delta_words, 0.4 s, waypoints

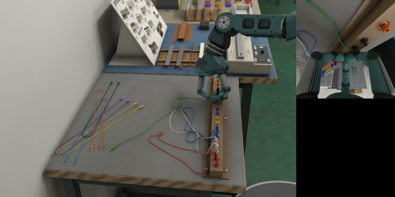R 194 647 973, 17 91 -37, 98 -20 -4, 1, tips 0 -10 136, 8 4 135, -7 4 136. Base. Camera 677, -3 54 84, 100 6 0

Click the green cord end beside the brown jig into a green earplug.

R left 2 down 1 away 6 tipaway 0 open 2t500515488i481489483m518490482 B500500500
